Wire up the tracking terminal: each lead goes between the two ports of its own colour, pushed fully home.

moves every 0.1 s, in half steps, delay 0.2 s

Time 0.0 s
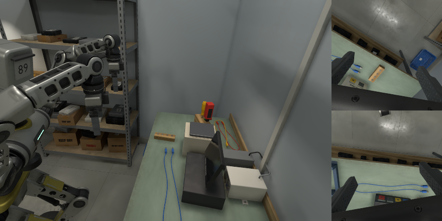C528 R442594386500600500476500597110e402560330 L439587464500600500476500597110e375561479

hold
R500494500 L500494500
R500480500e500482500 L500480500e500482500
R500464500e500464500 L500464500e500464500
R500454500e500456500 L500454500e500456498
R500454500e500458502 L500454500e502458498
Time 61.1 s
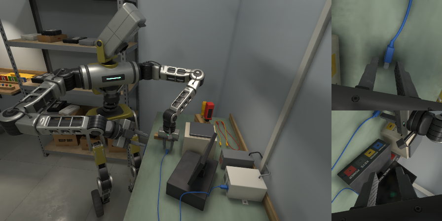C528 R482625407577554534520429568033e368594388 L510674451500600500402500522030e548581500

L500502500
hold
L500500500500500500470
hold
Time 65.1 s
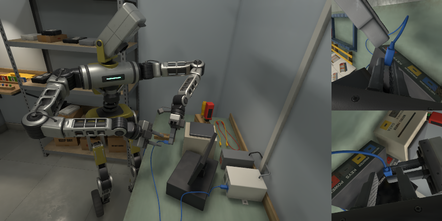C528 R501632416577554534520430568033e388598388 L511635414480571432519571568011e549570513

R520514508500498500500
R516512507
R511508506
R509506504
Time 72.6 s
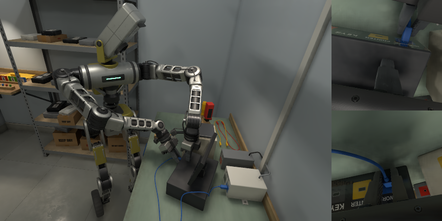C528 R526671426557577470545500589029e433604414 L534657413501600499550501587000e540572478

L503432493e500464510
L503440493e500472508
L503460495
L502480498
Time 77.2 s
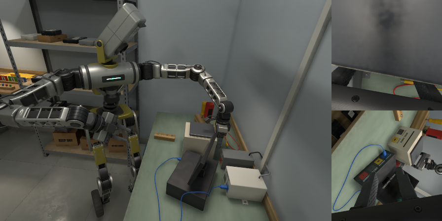C528 R464618405569561539526430566033e354588390 L579656449500600500516500599089e549576510

L462500505
L447502508
L443502509
L443508509
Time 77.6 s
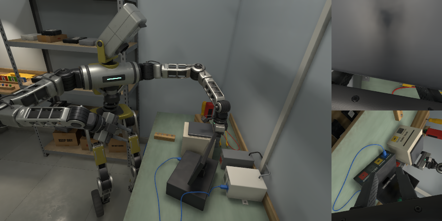C528 R464618405569562539526430566033e354588390 L575655450501600499516501599089e550574513

L449512508
L459516508
hold
hold
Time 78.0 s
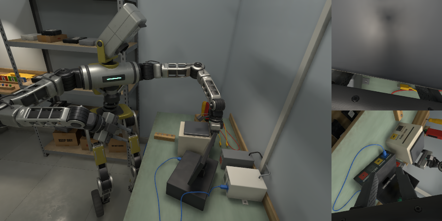C528 R464619405569562539526430566033e354588390 L570654450502600499516501599089e550574516

hold
hold
hold
hold
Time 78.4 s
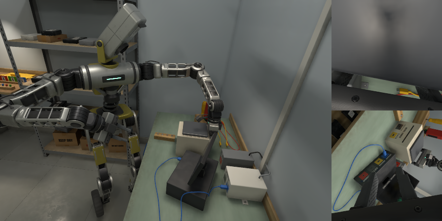C528 R464618405569562539526430566033e354588390 L568656451500600499516501599089e550575516

hold
L525492501502488500467
L558486503502474500460
L558490507500460500460
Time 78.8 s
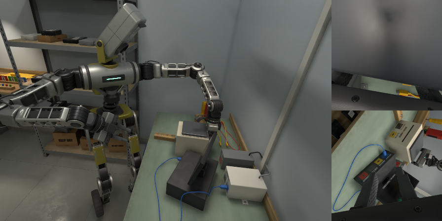C528 R464618405569561539526430566033e354588390 L569655451500600500512500599087e550575516

L539502513500450500487
L525506515500444498500
L519508515500444498497e502498498
L519510515500444500500
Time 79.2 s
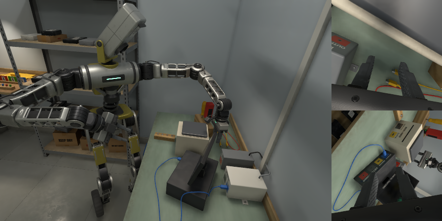C528 R464618405569561539526430566033e354588390 L579655453500600500477500597043e550575515

L519508515500444500497
L520508517500446500500
L519508515500446500497
L519510515500444500500
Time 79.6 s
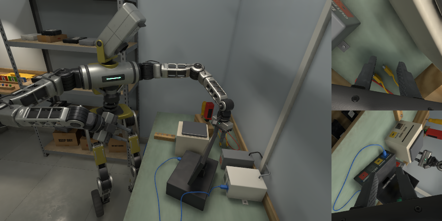C528 R464618405569561539526430566033e354588390 L583657457500600500439500579037e550576515

L519510515500444500497
L519510515500446500500
L519514515500446498500
L516520511500450498500
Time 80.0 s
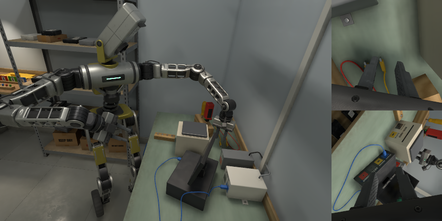C528 R464618405569561539526430566033e354588390 L587659460500600500412500547031e550577515

L514524511502456500500
L511522506500468500500
L509518504500478500500
hold
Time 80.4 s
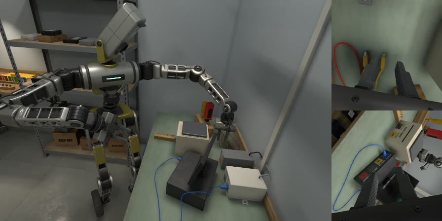C528 R464618405569561539526430566033e354588390 L590663462500600500402500518031e550579514

L500504500500498500500
hold
L500500500
L500500500
L502508500
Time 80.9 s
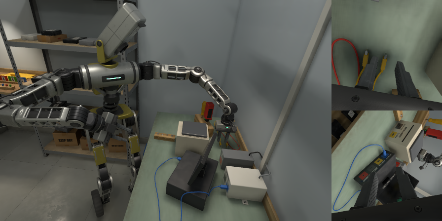C528 R464618405569561539526430566033e354588390 L591665462500600500401500511031e550580513

L502518502
L502528502
L502534502
L500532502
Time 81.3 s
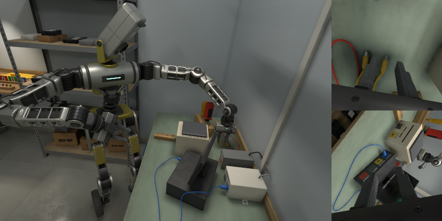C528 R464618405569561539526430566033e354588390 L592668463500600500401500511031e550582512

L500526500
L500518500
L500514500
hold
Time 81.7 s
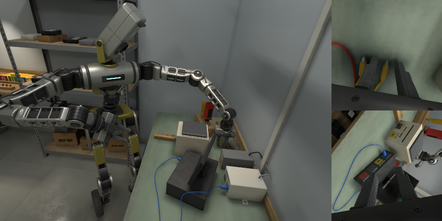C528 R464618405569561539526430566033e354588390 L592674463500600500401500511031e549585510

hold
hold
L500500500500500500469
hold
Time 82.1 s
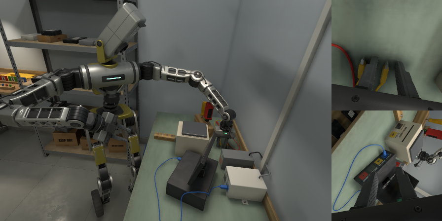C528 R464618405569561539526430566033e354588390 L592675463500600500401500511031e549585509

hold
hold
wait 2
L500472498500498500500
L497442493500496502500
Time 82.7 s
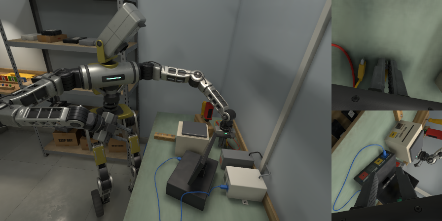C528 R464618405569561539526430566033e354588390 L592675463500600500401500511008e549585509

L488418472499488506500
L477410445501478514500
L468408429501472518500
L465410423500468518500e492468449
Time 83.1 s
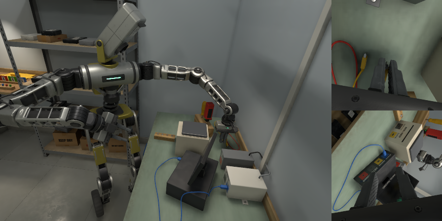C528 R464618405569561539526430566033e354588390 L589659457495600500400495502008e549579509

L459414425498466521500
L451420424496464521500
L433430430494462522500
L414440437492460522500
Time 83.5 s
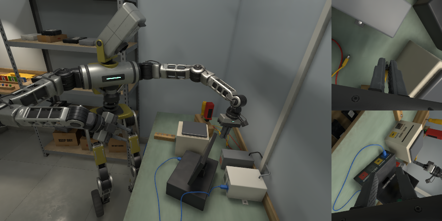C528 R464618405569561539526430566033e354588390 L580640440481598495405480477008e548573499

R507500505 L397460451490462522500
R514502509 L387476463490462522500e506484544
R523504512 L383492474490464520500
R527504515 L380500481489466518500
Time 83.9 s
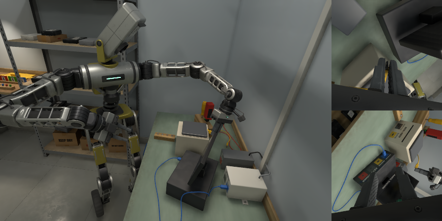C528 R465619406569561539526430566033e355588390 L558631429469593481420463453008e548569505

R528506517 L380502481487466517500
R528508517 L382502478487466515500
R527508515 L383500476484466513500
R527510515 L385500474484466513500e499490506
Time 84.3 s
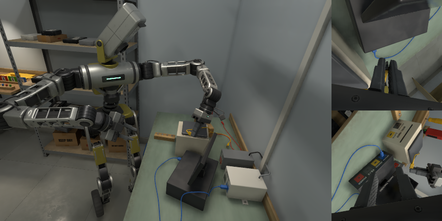C528 R470620409569562539526430566033e360589388 L535631425464587467436451440008e549569513

R525512515 L391498474484468513500e496478489
R523514514 L397496473486470511500e495474474
R520516510 L406496476487474509500e495484464
R518514511 L414496478487476509500e499508462
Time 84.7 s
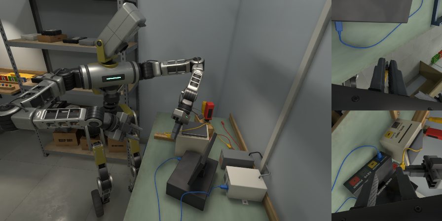C528 R477623413569562539526430566033e367590387 L508630418468578446459438433008e548565512

R514512508 L429498481489478506500e501528463
R511510506 L448498484491482506500e500526467
R507508505 L467496490493488503500
L487498494
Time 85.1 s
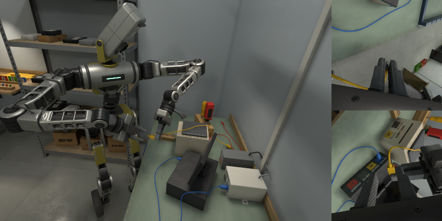C528 R480625415569561539526430566033e370591387 L493630415473573437471431433008e548567506

hold
L502500500
hold
hold
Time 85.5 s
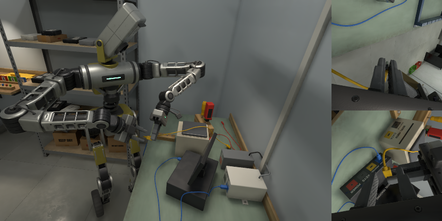C528 R481626415569562539526430566033e371591387 L490629414475571434474430434008e548569503

hold
R500498498
hold
hold
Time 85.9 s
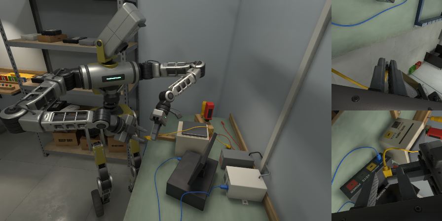C528 R481626415569561539526430566033e371591387 L490629414475571434474430434008e548569503

hold
R505504503
R511510506
R516514509502498500500
R518516511e518502499
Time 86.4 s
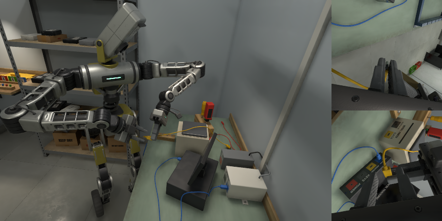C528 R482626416569562539526430566033e372592387 L490629414475571434474430434008e548569503

R518514509e518500499
R516512507
R509510506
R507506505
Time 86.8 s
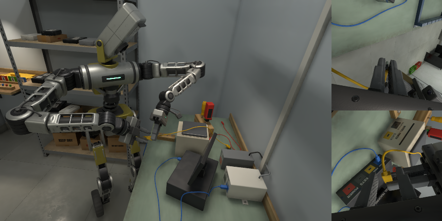C528 R485630417568561540525429566033e376593387 L490629414475571434474430434008e548569503

hold
hold
R500500500500500500467
hold
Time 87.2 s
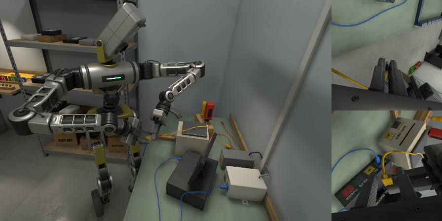C528 R486630418568561540525429566033e377593387 L490629414475571434474430434008e548569503

hold
hold
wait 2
L500500500500500500522
hold
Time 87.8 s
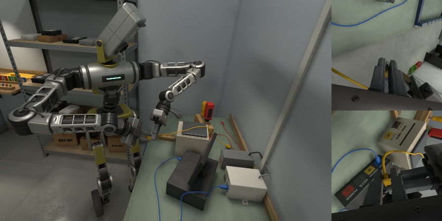C528 R486631418568561540525429566015e377593387 L490629414475571434474430434008e548569503

hold
hold
L504490509
L511472526
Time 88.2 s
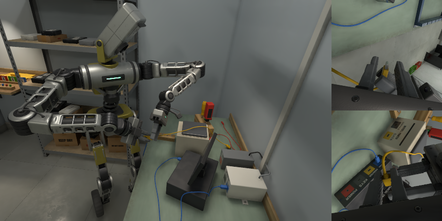C528 R486630418569561540525429566015e377593387 L490629414475571434474430434030e548569503

L538476527506496499500
L573504510515488495500
R506510499494500503500 L597534487523482493484e498488498
R517528503483502507500 L601552474525482493500e497494474
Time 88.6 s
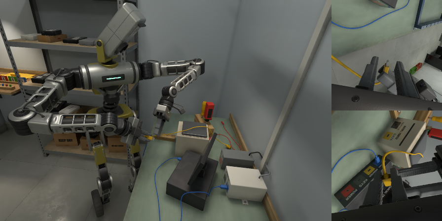C528 R486630418569561540525429566015e377593387 L499626418479575437476434429030e549567511

R532548508472504512500 L600560468525482493486e496500460
R543566510460506516500 L599564466526480495500e494508450
R549576511455506519500 L588566469522482496495e492510447
R549576511453506519500 L569568476518486497500e493520453
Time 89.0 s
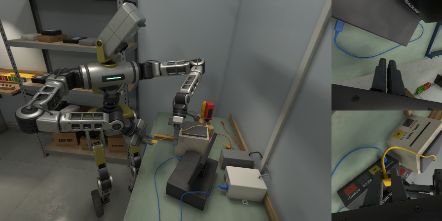C528 R493640420564573525532446578015e389589387 L521639411490586451485450415004e548567503

R549574509453508521500 L546562485511490496500e495526464
R550576506453508521500 L521550494e495518474
R552574504459506518500 L506538499e498514488
R553570498468504514500 L500526500500500500500
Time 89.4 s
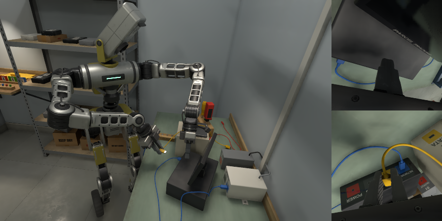C528 R502655421553585498541477588015e407589391 L532651408495591458490458410000e547571496

R545558491480504510500 L498518500
R533544490 L499518504
R518526490 L497520507
R509510494 L496530509
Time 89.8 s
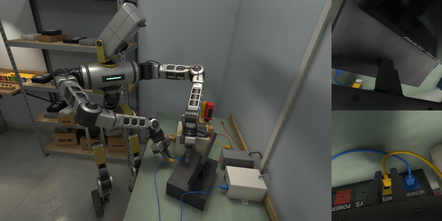C528 R514670420544587478545500589015e428595406 L532656408495590458490457410000e546573494

L494536511
L494538511
L492540514
hold
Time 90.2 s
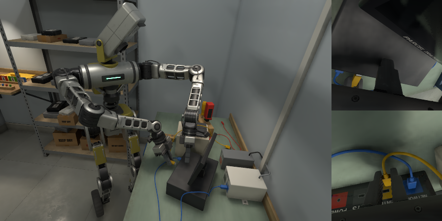C528 R515671420544587478545500589015e428596407 L532656408496589455490455411000e547574494

hold
hold
R502502498
hold
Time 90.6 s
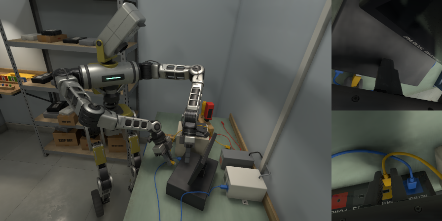C528 R514671420544587478545500589015e428596407 L532656408496589455490455411000e547574495

R504502497
hold
R502502498
hold
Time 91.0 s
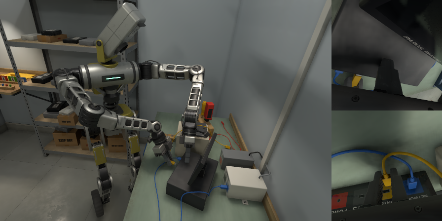C528 R515671420544587478545500589015e428596407 L532656408496589455490455411000e547574495

hold
hold
hold
hold
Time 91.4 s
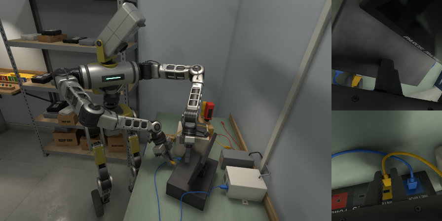C528 R515671419544587478545500589015e428596407 L532656408496589455490455411000e547574495

hold
R505500485
R509500472498500500500
R511500475
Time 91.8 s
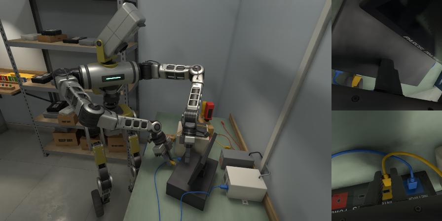C528 R515671418544587478545500589015e428596407 L532656408496589455490455411000e547574495

R514502487
R513502493
R511502496
R509502494
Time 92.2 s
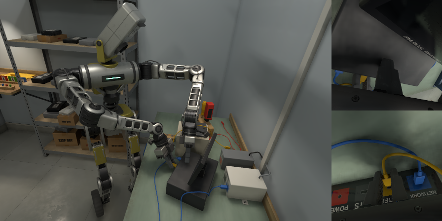C528 R517671415544587477545501589015e429596407 L532656408496589455490455411000e547574495

R509502492
R511502492500500498500
R511502492
hold
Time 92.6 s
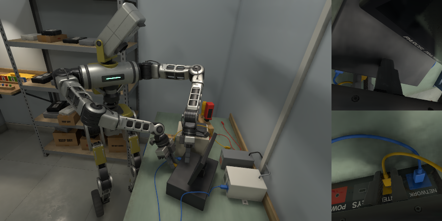C528 R518671414545587477545500589015e430597408 L532656408496589455490455411000e547574495

R509502492
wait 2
R512500489
R515500485498500498500
R517498482497500496500
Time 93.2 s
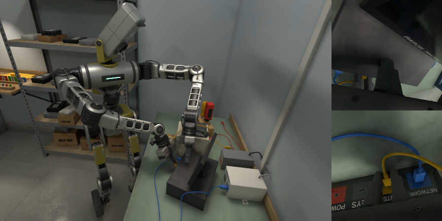C528 R519671414545587478545500589015e430597408 L532656408496589455490455411000e547574495

R517498482
R515496483497500496500
hold
hold
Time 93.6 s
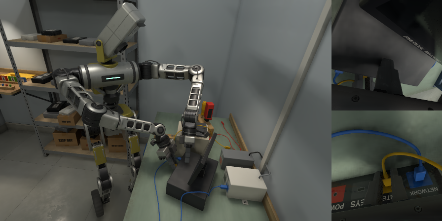C528 R520671414545587478544500590015e431597409 L532656408496589455490455412000e547574495

R507500493497500496500
R498504502500500498500
R497504505500500500500
hold
hold
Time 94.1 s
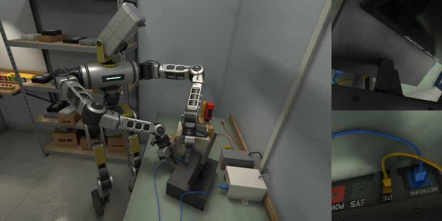C528 R520671414545586477545500589015e430597408 L532656408496589455490455411000e547574495

R500504502502500502515 L494516509
R502502500 L495492507
L496460503
L503430495e500468512
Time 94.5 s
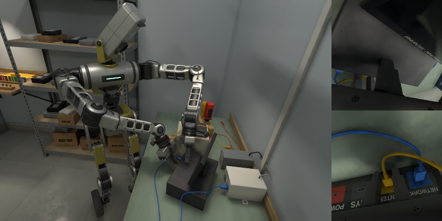C528 R520671413545587478545500589030e430597409 L531656408495591458490458410000e547573495

L501438496e497466505
L501460496e499482506
L502482498e501496504
Le500498500
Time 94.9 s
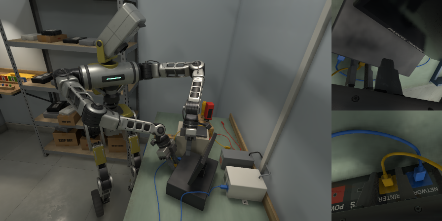C528 R520671414545587478545500589030e430597409 L531644408495591458490458410000e546568496

hold
R500502500
L500500500
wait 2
R498502502
hold
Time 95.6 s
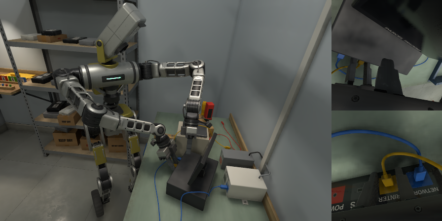C528 R520671414545587478545500589030e430597409 L532643408495591458490458410000e546567497

hold
hold
R494476503 L503486524502498500500
R485448505 L506470552506496499510
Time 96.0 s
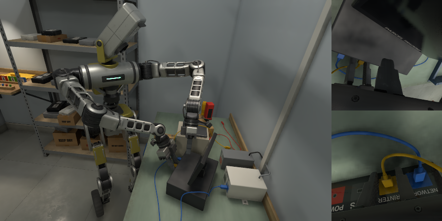C528 R520671414545587478545500589030e430597409 L532643408495591458490458410000e546567497

R464430501507498495500 L513452579507494497508
R442424495518498490500 L524446593511492496507
R427426490526496489500e401474430 L553456585513492495500
R420432487532496486503e386484437 L583470569513492495504
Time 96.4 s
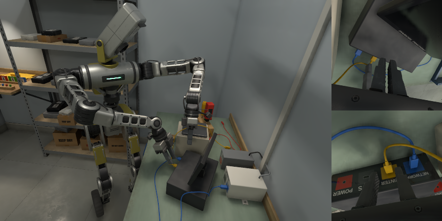C528 R514659414547586482544495590030e426591403 L534635420498592462493462408008e548565507

R419436483534496485500 L607488548514492497500
R417436484534496485500 L618500528514492497503
R417436484534494485500 L622510517514494497500
R417434484534494485500 L620514511511494496504e500498469
